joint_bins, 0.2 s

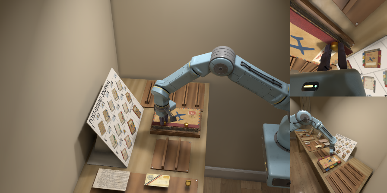R joints 1 52 -7 82 -6 54 11, 660 -56 67, 0 1 -100, 59 80 1, 19. Torso joints 585. Base. Camera 455 1250 1240, 17 -78 -61, -98 -17 -5

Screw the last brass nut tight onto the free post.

115 131 104 127 153 131 198 0 128 128 128 128
